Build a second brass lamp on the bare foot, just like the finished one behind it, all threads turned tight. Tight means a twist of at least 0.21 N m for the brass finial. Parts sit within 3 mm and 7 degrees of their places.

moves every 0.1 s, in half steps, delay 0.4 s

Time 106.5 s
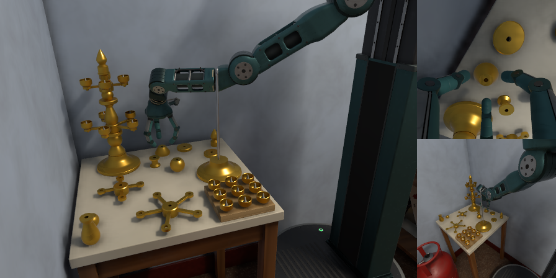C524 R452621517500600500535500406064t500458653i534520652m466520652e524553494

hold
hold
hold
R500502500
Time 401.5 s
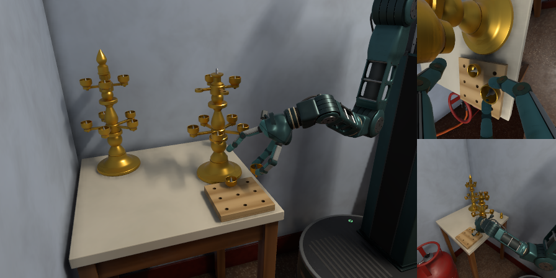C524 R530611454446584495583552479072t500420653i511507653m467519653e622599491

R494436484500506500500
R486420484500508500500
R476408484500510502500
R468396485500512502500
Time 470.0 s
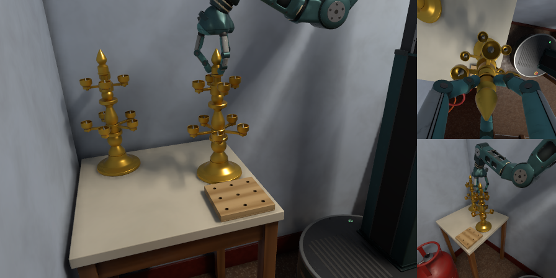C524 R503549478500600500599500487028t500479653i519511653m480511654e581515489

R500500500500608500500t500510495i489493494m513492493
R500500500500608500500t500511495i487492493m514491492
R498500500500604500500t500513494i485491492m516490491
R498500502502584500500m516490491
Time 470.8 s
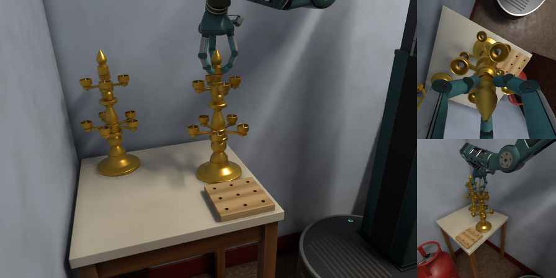C524 R503550478500600500504500400025t500479651i518510651m482511651e568498480

Rt500509496i490494495m511492494
Rt500507497i492495496m509494495
R500498502500496500500t500503499i497498499m503498499
R500498502500490500500t500499500i501500500m499500500
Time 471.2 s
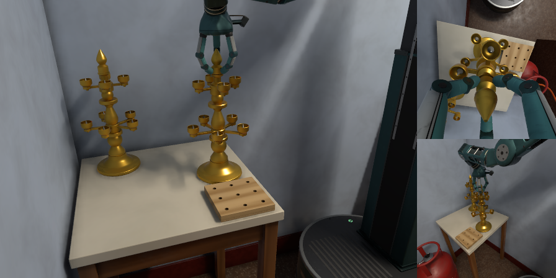C524 R503550478500600500496500400025t500479651i518510651m482511651e566495480

R500498502500470500500t500499500
R500498502500448500500t500498500i501501500m499501500
R500498500500422500500t500498500i501501500m498501500
R500498500500402500500t500498500i501501499
R502500500500394500500
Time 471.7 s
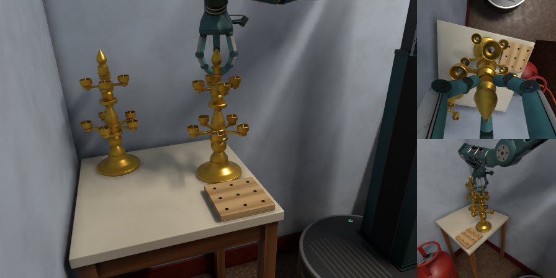C524 R503549478500600500501500400029t500478652i519511652m480511652e567497480

R502500502500392500500t500498500i502501500m498501500
R500500502500392500500i502501501
R500500500500394500500t500498501
R500500502500416502500t500498501i502501501m499501501
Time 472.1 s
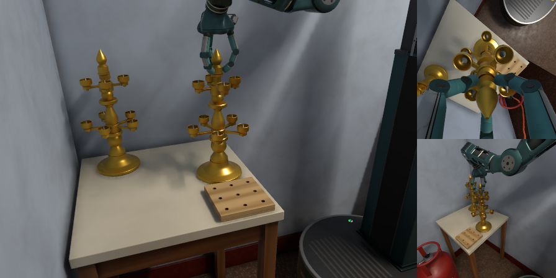C524 R503549478500600500556500417032t500475652i521512651m479512652e575508483

R500502502500444502500
R500502500500472500500
hold
hold
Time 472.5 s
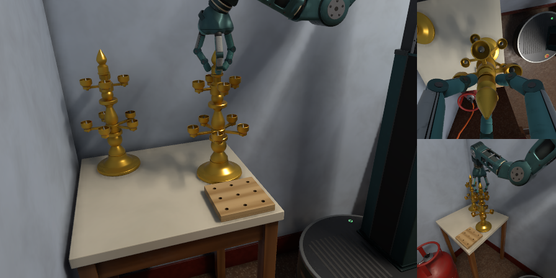C524 R503549478500600500597500478037t500473652i523513652m477513652e581515489

R500500500498500500500
hold
R500498502500500500500
Rt500503500i498499500m503498500
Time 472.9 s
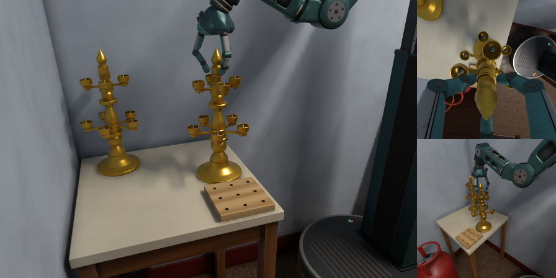C524 R503549478500600500600500496039t500472652i524514652m476514653e581515490

R500500500500504500500t500508500i493496500m508495500
R500502498500510500500t500512500i490494500m510494500
R500502500500530500500t500505500i491495500m502499499
R500500500500552500500t500503498i497498498m505497497
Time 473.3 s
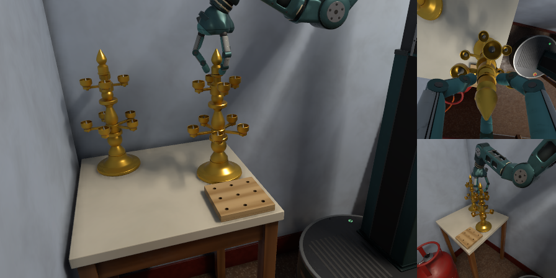C524 R503549478500600500600500496038t500473653i523514652m477513653e581515490

R500504500500578498500t500508495i490494494m513492493
R500504500500598498500t500512494i487493492m517490491
R500502500502608500500m516491492
R500500500502608500500t500513495i486492493m517490492
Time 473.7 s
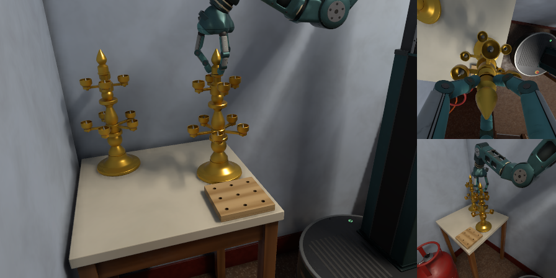C524 R503549478500600500597500476027t500478653i518510653m480512653e581514488

R500500500500608500500t500514494i484491492m519489491
R498502500500604500500t500516493i483490490m521488489
R498502502502584500500
R500500502502558500500m520488489
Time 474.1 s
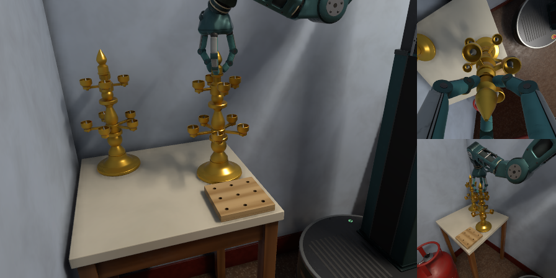C524 R503549478500600500564500423025t500479652i518510652m481511652e575507483

R500500502500530500500m520488489
hold
hold
R500500502500496500500t500512495i487492493m515490492
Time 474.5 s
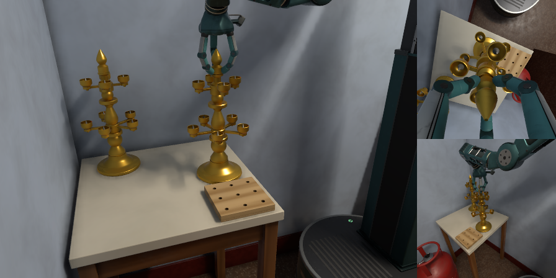C524 R503549478500600500504500400025t500480652i517510652m482511653e566496480

R500500502500488500500t500504499i495497498m505497498
R500498502500470500500t500499500i501500500m499500500
R498498502498448500500t500499500
R500500502498422500500t500498500i501501500m499501500
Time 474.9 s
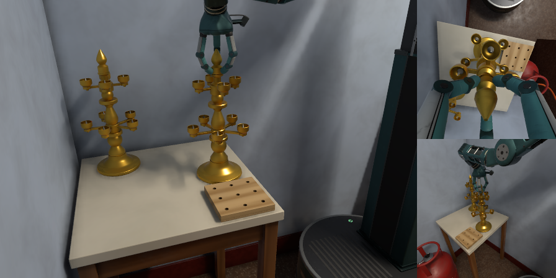C524 R503549478500600500496500400025t500479652i518510652m481511653e566495480

R500500502500402500500t500498500i501501500m498501500
R500500500500392500500t500495500i503502500m496503500
R500500500500390500500
R500500500500390502500i503502500
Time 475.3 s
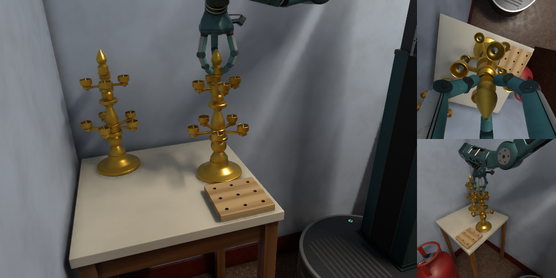C524 R503549478500600500522500402029t500478653i520512653m480511653e571502481

R500500500500396502500
R500500502500418502500
R500500502500444500500
R500500500500470500500
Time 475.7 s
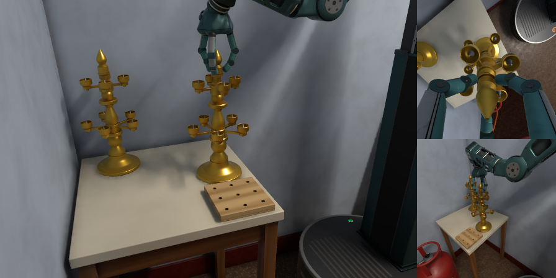C524 R503549478500600500588500453038t500472653i523513653m476514653e579512486

R500500500
hold
hold
R502500500500504500500t500506500i495497500m506497500
